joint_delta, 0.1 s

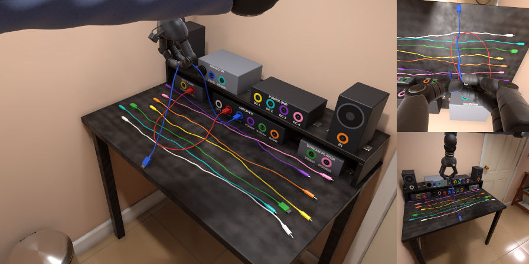R joints 102 86 -103 110 -85 -14 76, 593 -718 301, 15 -19 -97, 80 60 0, 0, tips 0 -11 159, 15 7 160, -15 6 161. Torso joints 834. Base. Camera -411 -650 775, 80 -10 -60, -12 -99 1

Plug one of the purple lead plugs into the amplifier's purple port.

Rt500503498i500499499m500498499 B500500500
